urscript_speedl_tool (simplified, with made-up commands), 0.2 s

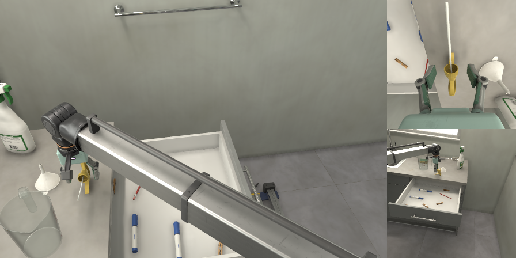R -343 756 691, 0 100 6, -99 1 -15, 69. Camera 963, -1 64 77, 100 2 0

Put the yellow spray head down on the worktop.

speedl(in_tool([-0.001, 0.000, -0.061, 0.00, 0.00, 0.00]), a=5)
rq_move(73)
